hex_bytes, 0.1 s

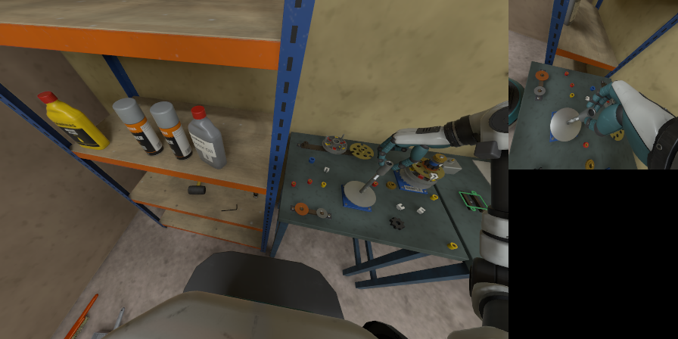R 396 390 322, -4 100 -4, -73 0 68, 16, tips 15 30 124, 23 61 125, 5 60 125, -10 43 56, -22 42 51. Base. Head 9 51. Camera 604, -1 79 61, 100 1 0

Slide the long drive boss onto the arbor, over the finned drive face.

80280C8347EC817801FD0800800800800800800800800800800800800800800800800800800800800
